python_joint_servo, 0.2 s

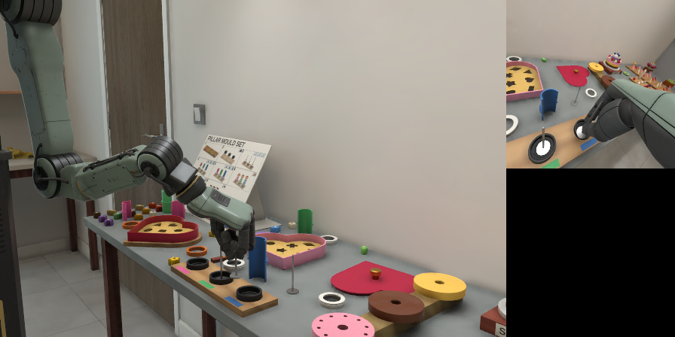R joints 91 4 104 27 -77 -18, 197 -491 912, 26 8 -96, 39 -92 3, 0, tips 19 44 149, 22 64 151, 8 53 85, -13 49 76. Torso joints 745. Base. Camera -575 -1049 1262, 82 55 -17, 55 -83 -1
arm.servo_j([1.588, 0.070, 1.811, 0.479, -1.335, -0.315])
arm.gripper.move(0.000)
arm.move_thumb(0.019, 0.044, 0.149)
arm.move_index(0.022, 0.064, 0.151)
arm.move_middle(0.008, 0.053, 0.085)
arm.move_ring(-0.013, 0.049, 0.076)
torso.move(0.745)
base.move(0.000, 0.000, 0.000)

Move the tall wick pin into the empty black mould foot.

arm.servo_j([1.570, 0.116, 1.733, 0.471, -1.288, -0.315])
arm.move_thumb(0.020, 0.048, 0.148)
arm.move_index(0.022, 0.061, 0.150)
arm.move_ring(-0.013, 0.049, 0.077)
